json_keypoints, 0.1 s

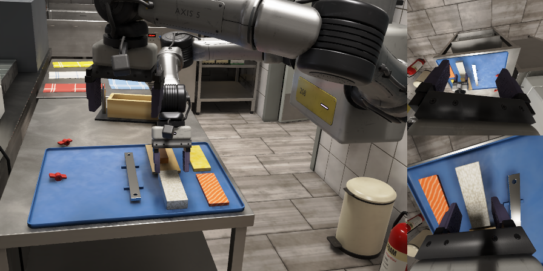R 464 19 925, 1 34 -94, 100 -5 0, 61. L 592 270 1179, 1 -2 -100, 95 -31 1, 94. Base. Camera 633 960 1415, -23 -89 -39, -97 23 6
{"right": {"points": [462.8, -22.1, 1037.2, 424.0, 20.9, 924.6, 504.9, 17.2, 924.4]}, "left": {"points": [591.1, 271.8, 1298.9, 646.5, 252.3, 1179.7, 538.0, 287.3, 1178.2]}, "base": [0.0, 0.0, 0.000]}

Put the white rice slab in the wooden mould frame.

{"right": {"points": [463.1, -10.5, 1033.7, 422.8, 31.2, 921.0, 503.8, 30.6, 921.0]}, "left": {"points": [591.0, 271.6, 1298.8, 646.4, 251.9, 1179.7, 537.9, 286.9, 1178.0]}, "base": [0.0, -0.2, 0.000]}
